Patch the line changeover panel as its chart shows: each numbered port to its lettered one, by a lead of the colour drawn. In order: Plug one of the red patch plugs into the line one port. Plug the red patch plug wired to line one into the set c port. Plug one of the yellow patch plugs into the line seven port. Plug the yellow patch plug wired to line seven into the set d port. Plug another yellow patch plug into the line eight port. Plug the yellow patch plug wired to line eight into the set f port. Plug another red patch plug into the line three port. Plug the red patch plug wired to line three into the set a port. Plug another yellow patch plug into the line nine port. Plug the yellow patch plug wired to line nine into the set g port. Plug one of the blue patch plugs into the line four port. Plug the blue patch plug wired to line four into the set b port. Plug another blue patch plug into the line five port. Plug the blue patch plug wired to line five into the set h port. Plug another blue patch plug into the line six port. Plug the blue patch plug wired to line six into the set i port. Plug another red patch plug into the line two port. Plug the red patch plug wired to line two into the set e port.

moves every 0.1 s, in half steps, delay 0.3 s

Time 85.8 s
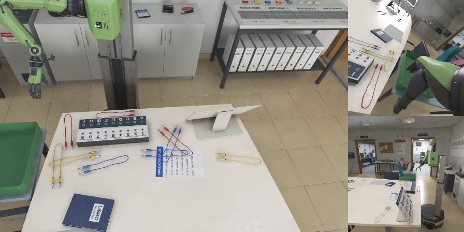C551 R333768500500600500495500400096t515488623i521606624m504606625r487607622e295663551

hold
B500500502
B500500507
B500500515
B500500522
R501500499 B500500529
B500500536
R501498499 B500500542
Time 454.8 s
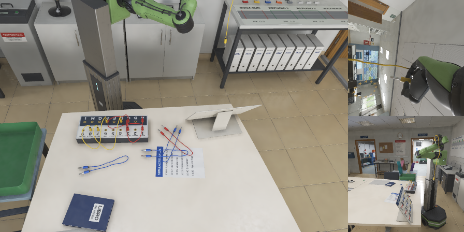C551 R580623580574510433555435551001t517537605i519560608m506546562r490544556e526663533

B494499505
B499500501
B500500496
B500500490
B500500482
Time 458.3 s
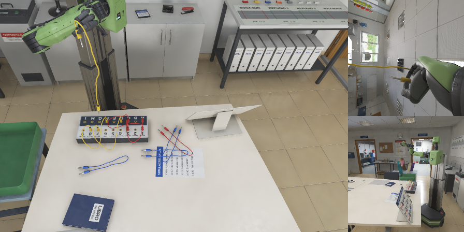C551 R426623429450510414562435456001t517537605i518560607m506546562r490544556e371663471

B500499477
B500499484
R504500502 B499499492
hold
R503498503500500500500
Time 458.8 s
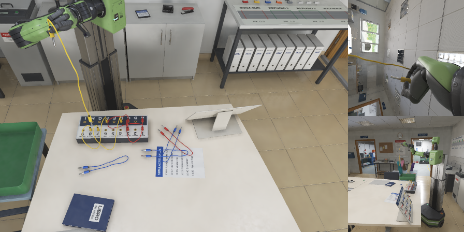C551 R406623428440510421556435449001t517537605i518560607m506546562r490544556e355663478

hold
hold
hold
B500500500
hold
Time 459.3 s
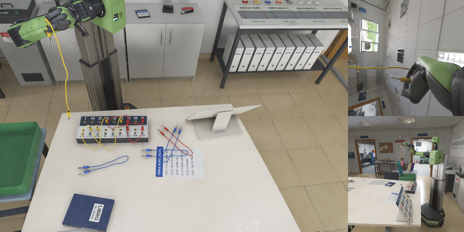C551 R405623428440510421556435449001t517537605i518560607m506546562r490544556e353663479

hold
hold
hold
hold
hold
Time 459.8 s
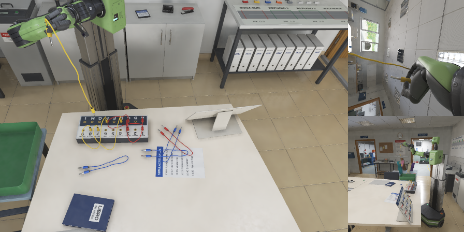C551 R405623428440510421556435449001t517537605i518560607m506546562r490544556e353663479

hold
hold
hold
hold
hold
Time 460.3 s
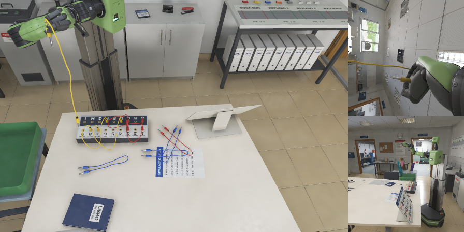C551 R405623428440510421556435449001t517537605i518560607m506546562r490544556e353663479

hold
hold
hold
hold
hold
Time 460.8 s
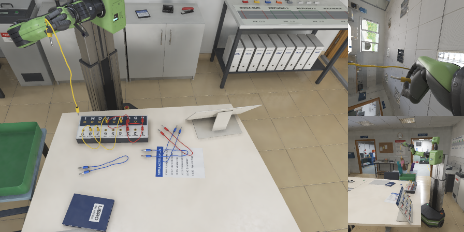C551 R405623428440510421556435449001t517537605i518560607m506546562r490544556e353663479

hold
hold
hold
hold
hold
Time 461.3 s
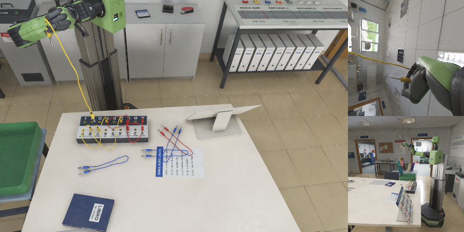C551 R405623428440510421556435449001t517537605i518560607m506546562r490544556e353663479

hold
hold
hold
hold
hold
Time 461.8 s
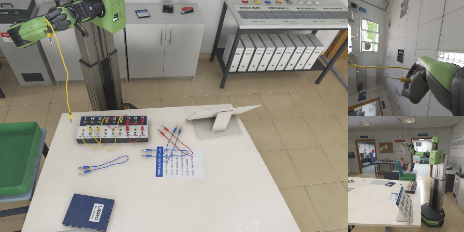C551 R405623428440510421556435449001t517537605i518560607m506546562r490544556e353663479

hold
hold
hold
hold
hold
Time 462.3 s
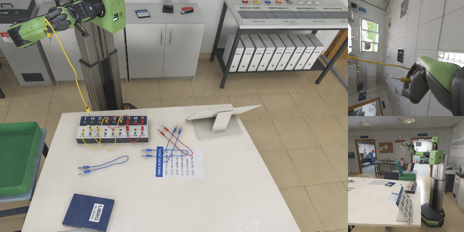C551 R405623428440510421556435449001t517537605i518560607m506546562r490544556e353663479

hold
hold
hold
hold
hold
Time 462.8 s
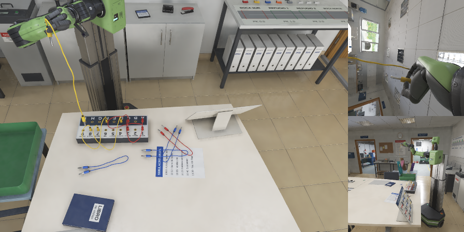C551 R405623428440510421556435449001t517537605i518560607m506546562r490544556e353663479

hold
hold
hold
hold
hold
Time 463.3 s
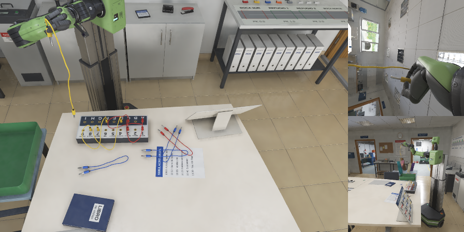C551 R405623428440510421556435449001t517537605i518560607m506546562r490544556e353663479

hold
hold
hold
hold
hold
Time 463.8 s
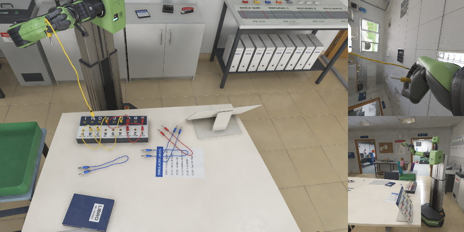C551 R405623428440510421556435449001t517537605i518560607m506546562r490544556e353663479

hold
hold
hold
hold
hold
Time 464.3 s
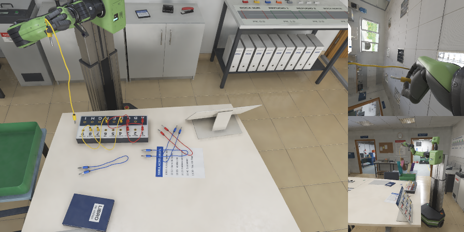C551 R405623428440510421556435449001t517537605i518560607m506546562r490544556e353663479

hold
hold
hold
hold
hold
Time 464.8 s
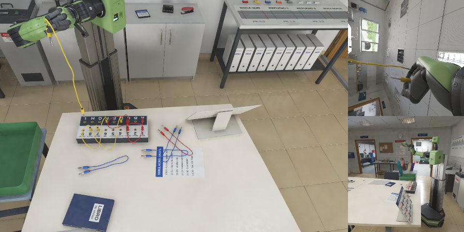C551 R405623428440510421556435449001t517537605i518560607m506546562r490544556e353663479

hold
hold
hold
hold
hold
